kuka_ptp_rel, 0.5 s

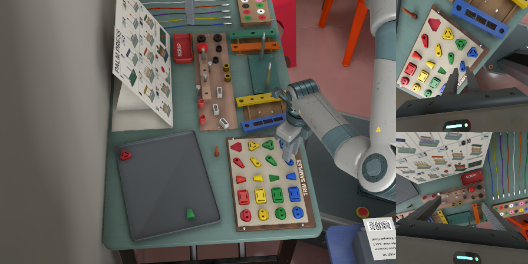R joints 90 4 -100 83 -89 80 -101, 596 85 977, 0 0 -100, 0 -100 0, 128. L joints -34 67 -15 140 37 -76 29, 216 391 774, 0 0 -100, -40 -92 0, 23. Torso joints 783. Camera 170 1288 2029, 21 -57 -80, -95 -32 -2

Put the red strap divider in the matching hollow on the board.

L: PTP_REL {A1 19.41, A2 -5.61, A3 -0.01, A4 -11.32, A5 12.02, A6 -9.16, A7 3.58}
L: GRIP(37.9)
